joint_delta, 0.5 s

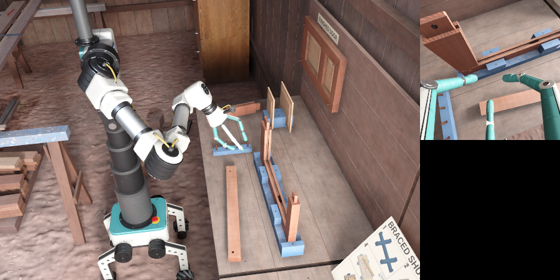R joints 53 54 -83 137 26 -92 -138, 517 -193 954, 53 -12 -84, -68 -65 -34, 57, tips 0 -35 199, 31 17 199, -30 18 199. Torso joints 442. Base. Camera 318 -1431 1972, 5 78 -62, 99 -10 -5

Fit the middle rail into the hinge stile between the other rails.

R479364403477330526455501t500500500i500500500m499499500 B500500500
